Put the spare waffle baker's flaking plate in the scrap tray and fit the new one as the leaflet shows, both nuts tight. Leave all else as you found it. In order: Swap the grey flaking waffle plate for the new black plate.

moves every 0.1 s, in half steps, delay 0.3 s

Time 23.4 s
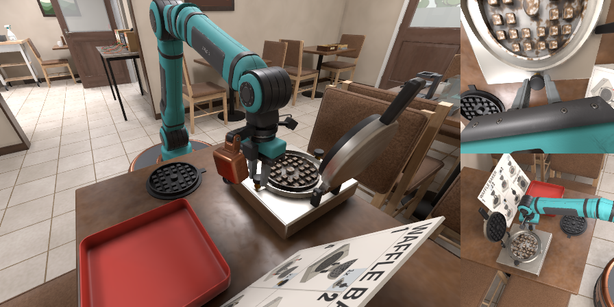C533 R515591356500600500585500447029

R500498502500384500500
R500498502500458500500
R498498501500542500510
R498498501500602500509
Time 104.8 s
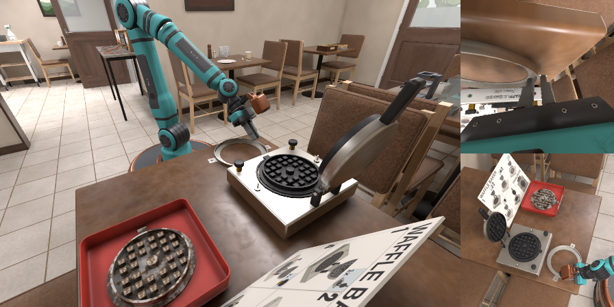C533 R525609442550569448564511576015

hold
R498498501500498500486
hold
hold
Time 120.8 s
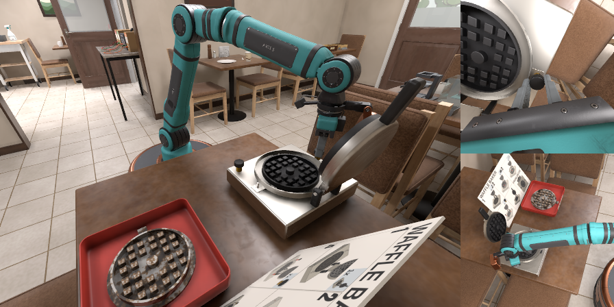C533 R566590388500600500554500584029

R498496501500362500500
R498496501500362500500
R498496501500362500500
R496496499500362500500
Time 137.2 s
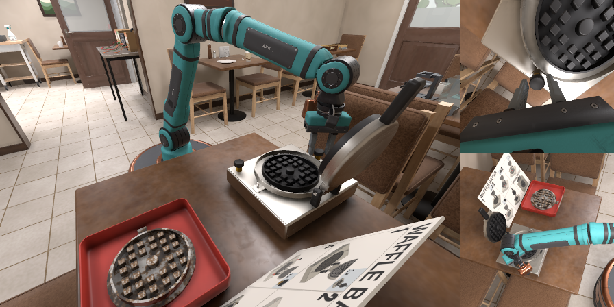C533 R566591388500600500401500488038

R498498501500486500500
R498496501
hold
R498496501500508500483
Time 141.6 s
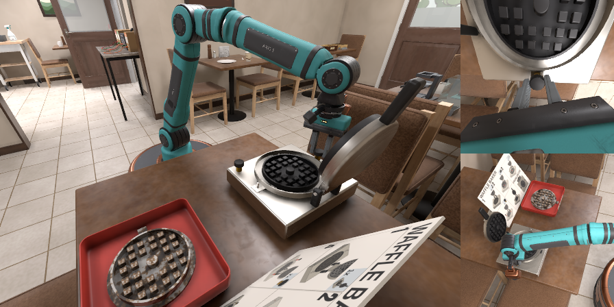C533 R566591388500600500442500581029

R498496501500638500500
R498496501500622500500
R498496501500544500500
R498496501500456500510
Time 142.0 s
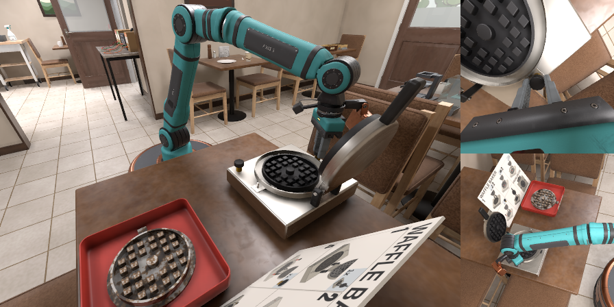C533 R566591388500600500531500595028

R498496501500392500509
R498496501500368500500
R498498501500362500500
R498498500500362500500
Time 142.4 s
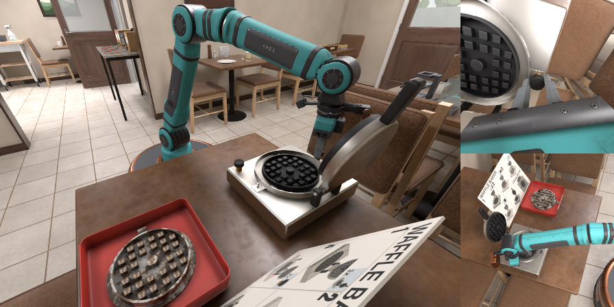C533 R566591388500600500538500593038

R498496500502362500500
R498496500502362500500
R498498501502364500500
R498498501500364500500
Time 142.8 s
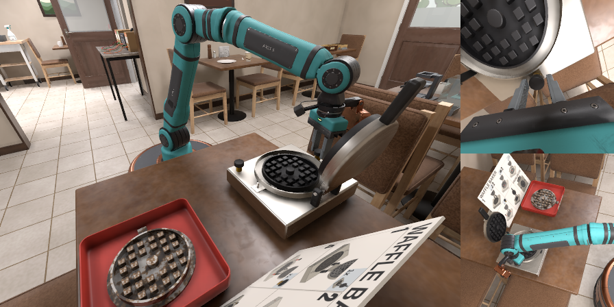C533 R566591388500600499457500590037

R498496501500362500500
R498496501500362500500
R498496500500362500500
R498498500500378500500
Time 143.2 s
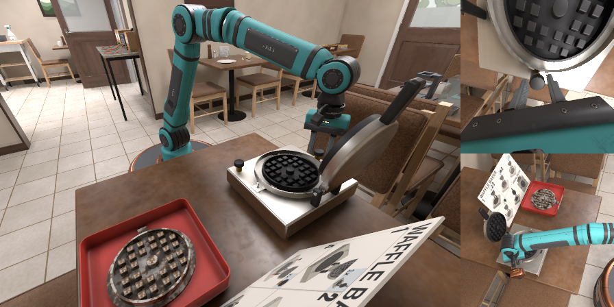C533 R566591388500600500402500519037

R498498500500456500500
R498498501500544500483
R498496501500608500500
R498496501500632500500
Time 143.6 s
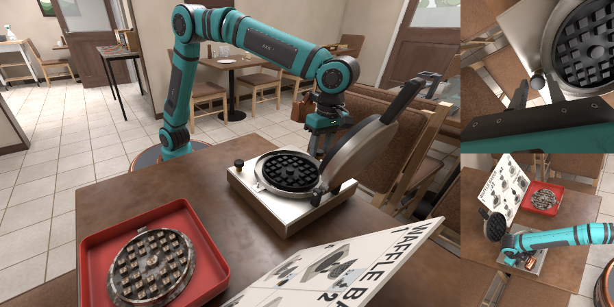C533 R566591388500600500411500454037

R498496501500638500500
R498496501500638500500
R498496501500638500500
R498496501500638500500
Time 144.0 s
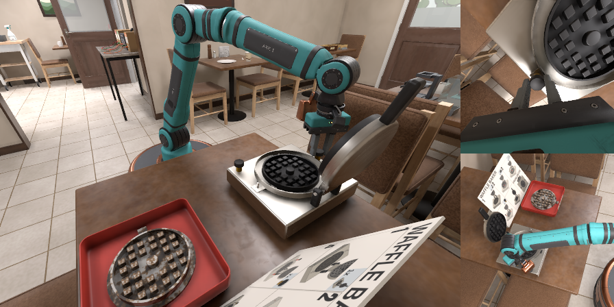C533 R566591388500600500401500511029

R498496501500638498500
R498496501500638498500
R498496501500638498500
R498496501500638500500
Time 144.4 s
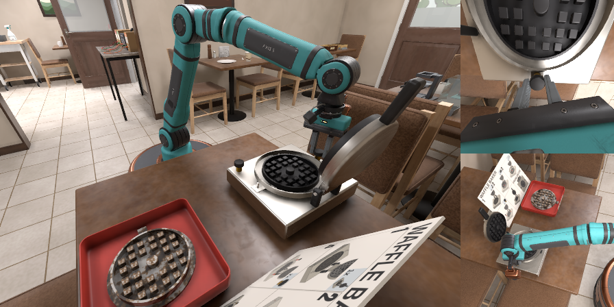C533 R566591388500600500442500581029

R498496501500638500500
R498496501500630500500
R498496501500592500500
hold
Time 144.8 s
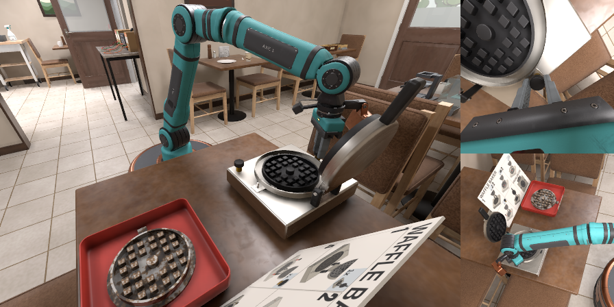C533 R566591388500600500531500595029

hold
R498496501500492500500
hold
hold
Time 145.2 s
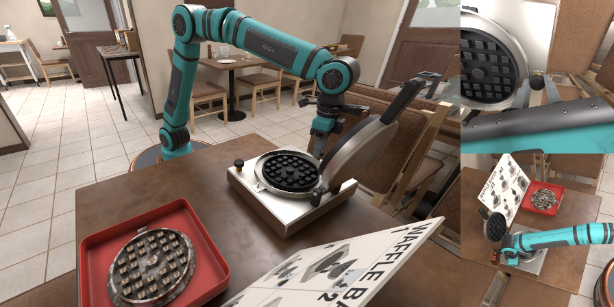C533 R566591388500600500565500576029

hold
hold
R498496501500498500510
R498496501500498500509
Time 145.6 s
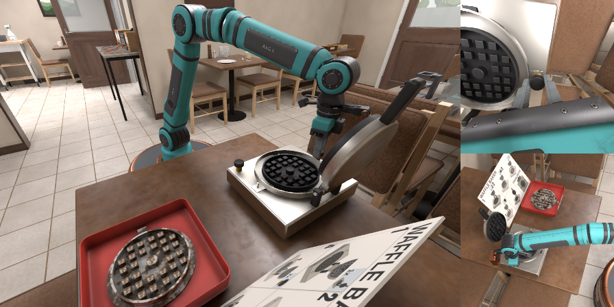C533 R566591388500600500563500578029

hold
R498498500
R498498500500480500500
R498498500500438500500
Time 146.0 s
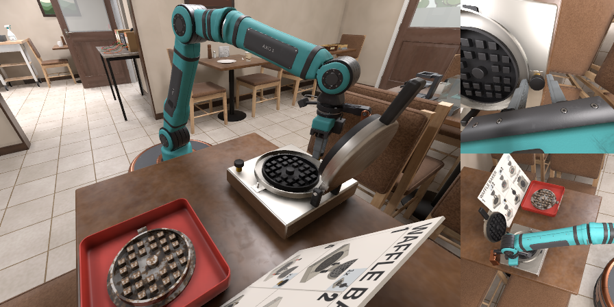C533 R566591388500600500562500578038

R498496501500400500500
R498496501500376500500
R498496501500370498500
R498498500500368498500
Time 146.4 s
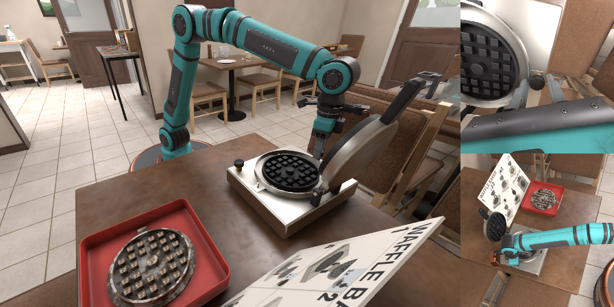C533 R566591388500600500545500589038

R496498499500388500500
R496498499500430500500
hold
R498496501
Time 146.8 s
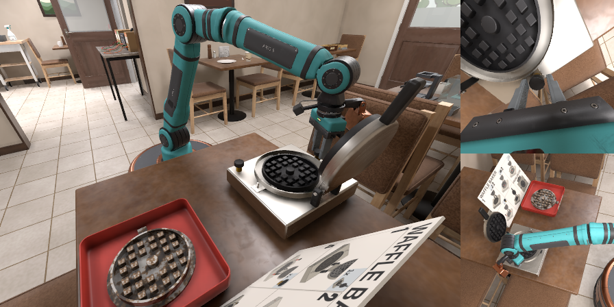C533 R566591388500600500469500595038

R498496501500500500483
hold
hold
hold
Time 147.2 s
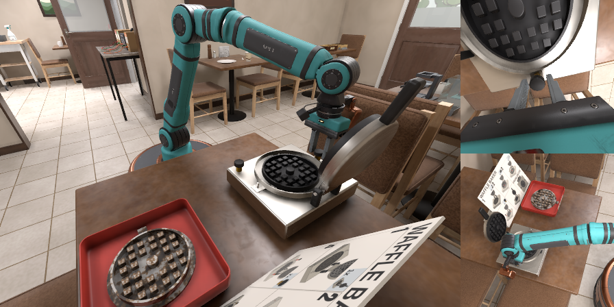C533 R566591388500600500450500586038

R498498501500510500500
R498498501500532500500
R498498501500552500490
R498498501500564500500
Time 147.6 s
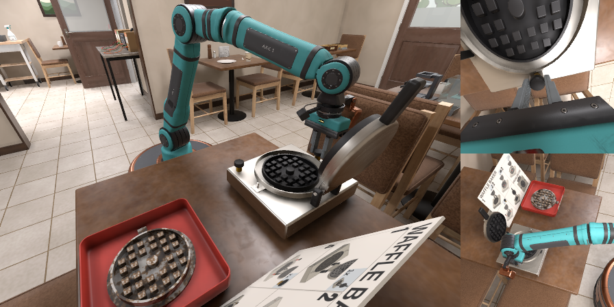C533 R566591388500600500450500587029

R498498501500556500500
R498498501500538500500
hold
hold
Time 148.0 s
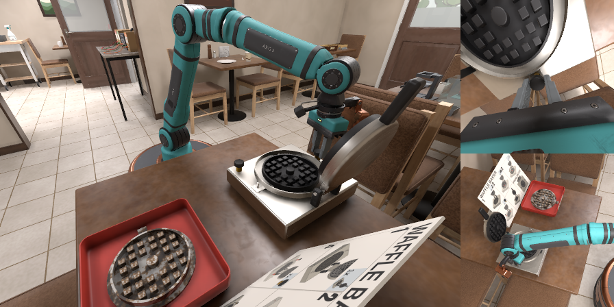C533 R566591388500600500479500598029

hold
hold
hold
hold
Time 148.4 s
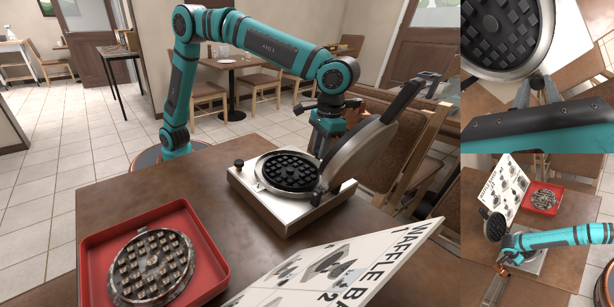C533 R566591388500600500487500599028

R498498501500502500514
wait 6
R498496500
hold
hold
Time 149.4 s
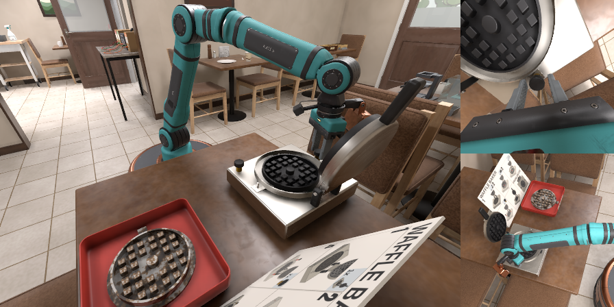C533 R566591388499600500487500599042

hold
R498484501
R496470501500502498500
R490456499500510498500
R478452497500522500500
R444462492500540500500
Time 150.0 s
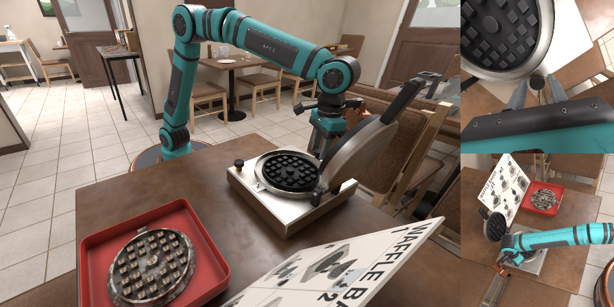C533 R566590388500600500487500599042

R410476488500554500500
R383490483500566500500
R371496480500570500500
R367502481500574500500
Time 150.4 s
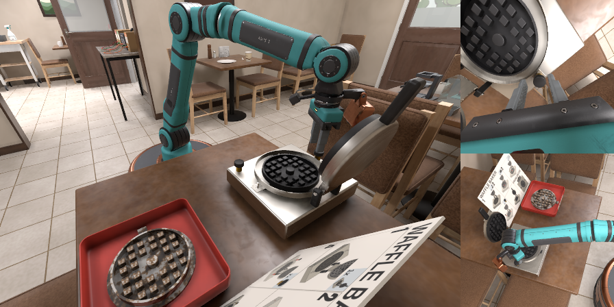C533 R558583386500600500508500600042

R365504480500574500500
R365504480500574502500
R367504479500574502500
R371504480500572502500
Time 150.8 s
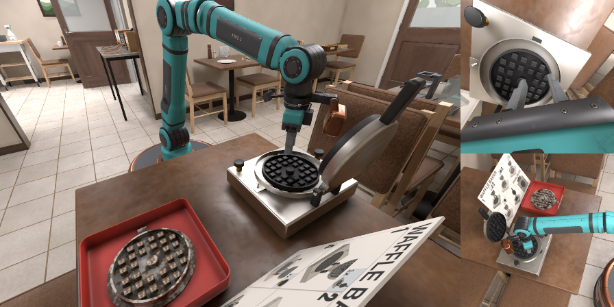C533 R536584383501600501550499587042

R377504481500566502500
R398504487500554502500
R426502490498540501500
R458500495498522501500
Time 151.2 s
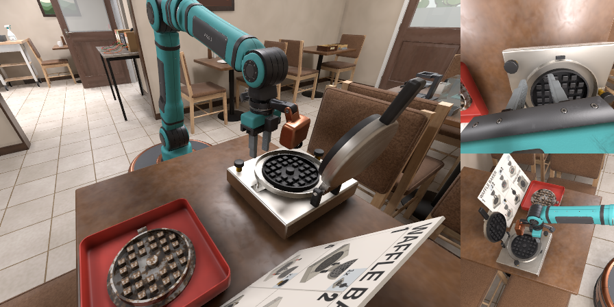C533 R513585379501600501582499558042

hold
R494498500500502500500
hold
hold
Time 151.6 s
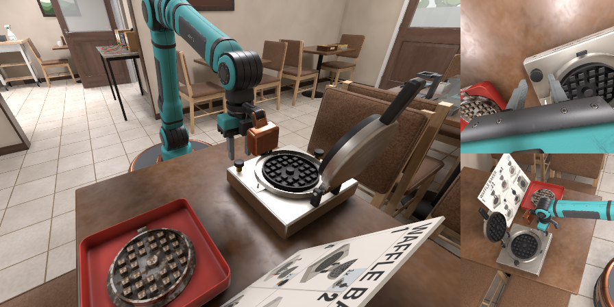C533 R504585378500600500591500542042

R500514502
R501532502
R501542502
R500538500
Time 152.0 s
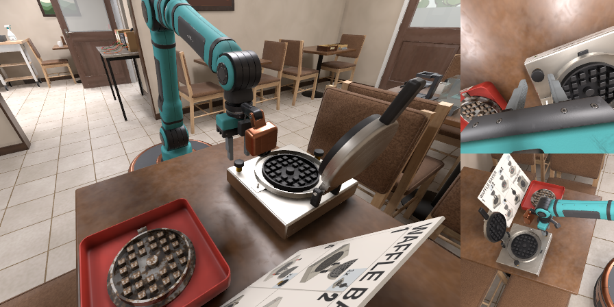C533 R504587378500600500591500542042

R500524502
hold
hold
R500498502500500500478
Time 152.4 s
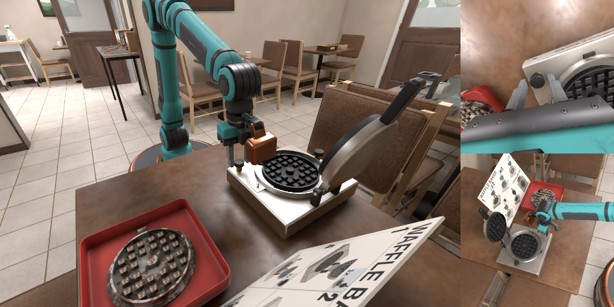C533 R504593378500600500591500542042

hold
hold
R498496500
hold
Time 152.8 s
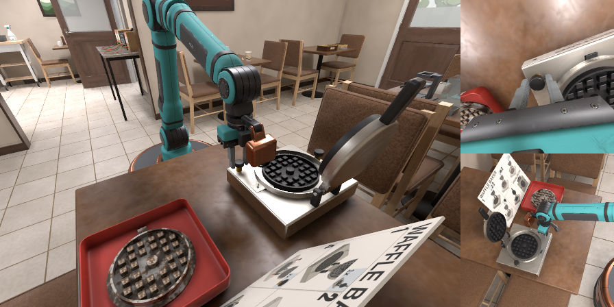C533 R504593378500600500591500542029

hold
R500498502
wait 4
R500496502
hold
hold
R500484502
R500472502
R500458500
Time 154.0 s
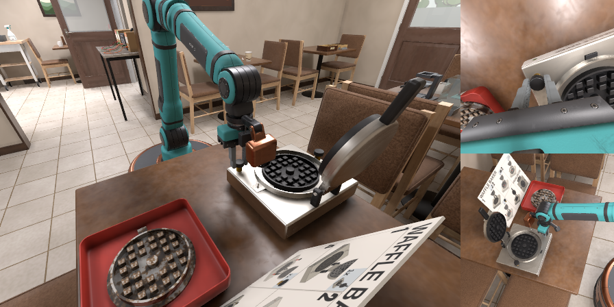C533 R504593378500600500591500542029

R504454493
R520462464
R536474433
R548488409
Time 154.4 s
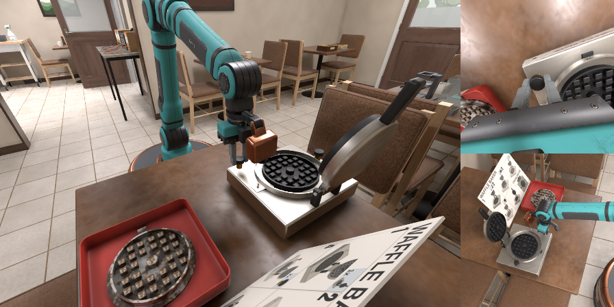C533 R504589378500600500591500542029

R551496404500502500500
R543502420
R531506444
R516504469
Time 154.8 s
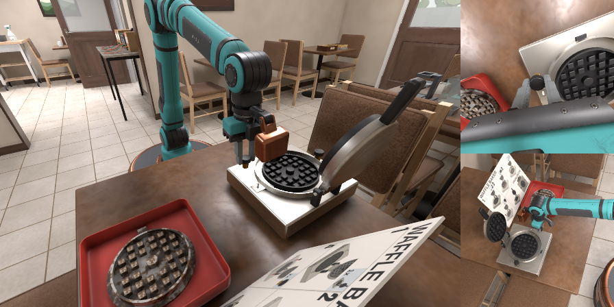C533 R510585366500600501591500542029

hold
R500498498
hold
hold
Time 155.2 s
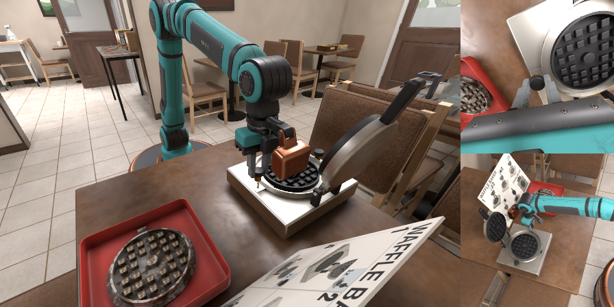C533 R516586357500600501591500541029

R498506501
R498514501
R498522501
R498522500500508500500
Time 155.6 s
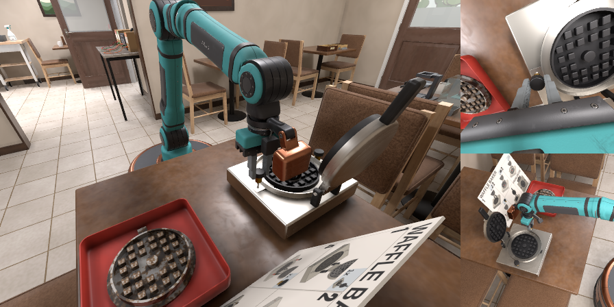C533 R516586356500600500591500541029

R498516501500544500500
R500508502500586500500
R500502502498618500500
R500500500500628502500
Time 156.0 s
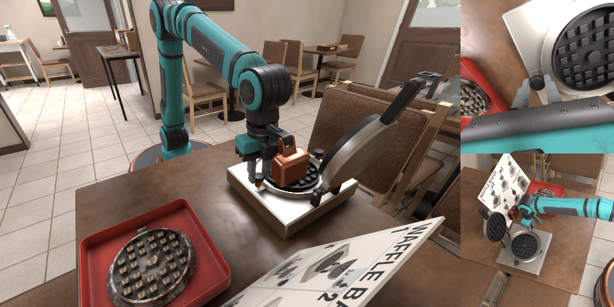C533 R515590356500600501596500528029

R500500500500630502500
R500500500500632500500
R498500500500632500500
R498500500500632502500
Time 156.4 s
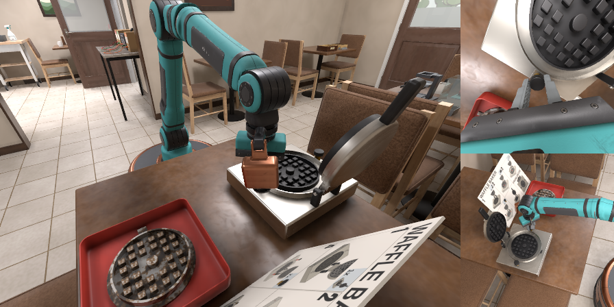C533 R515590356500600500593500462029

R498500500500632502500
R500498500500632500500
R500500500500632500500
R500500500500632500500
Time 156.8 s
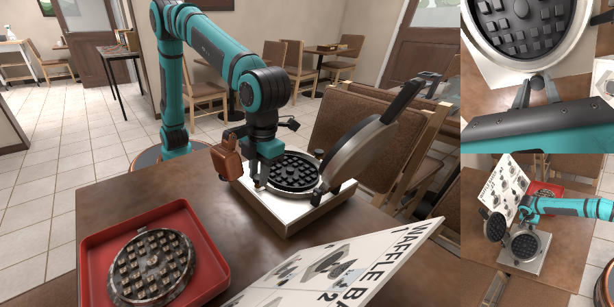C533 R515590356500600500537500407029

R498498500500632500500
R498498500500616500500
R498498500500542500500
R498498500500458500510
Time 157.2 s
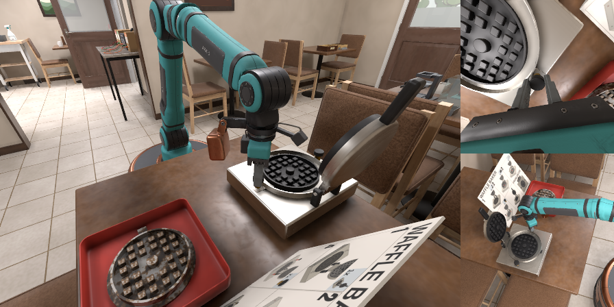C533 R515591356500600500450500413029

R500498500500398500509
R500498500500372500500
R500498502500368500500
R497496503500366500500
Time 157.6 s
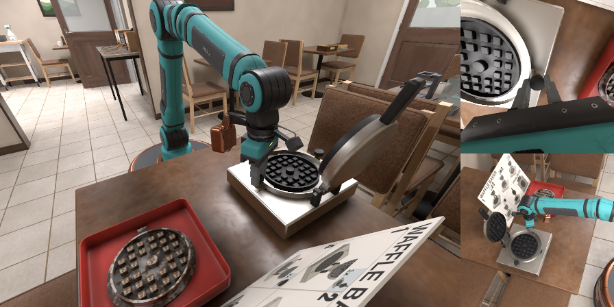C533 R515591356500600500461500408038

R498496501500368500500
R500496502500368500500
R500498502500368500500
R500498502498368500500
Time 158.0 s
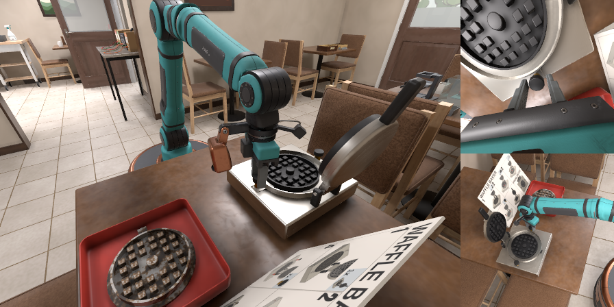C533 R515591356500600500540500408038

R498498501499368498500
R498496501500370498500
R498496501500370500500
R500496502500384500500
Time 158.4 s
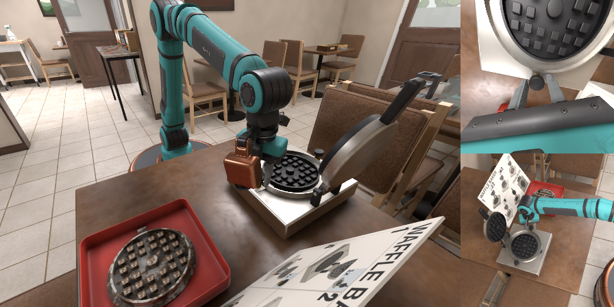C533 R515591356500600500594500465038

R500496502500456500500
R500498502500542500483
R500498502500604500500
R500498502498626500500
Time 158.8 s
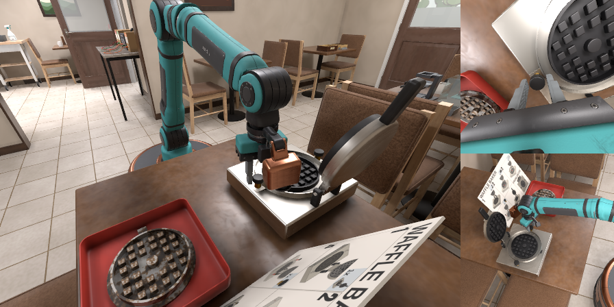C533 R515590356500600500597500525038

R500498502498632500500
R500498502500632500500
R500498502500632500500
R500498502500632500500
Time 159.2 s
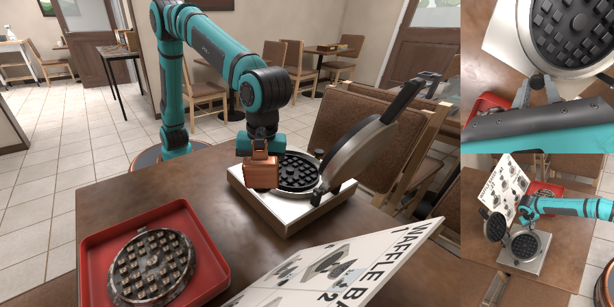C533 R515590356500600500593500462029

R500498500500632500500
R500498500500632500500
R500498500500632500500
R500498500500632500500
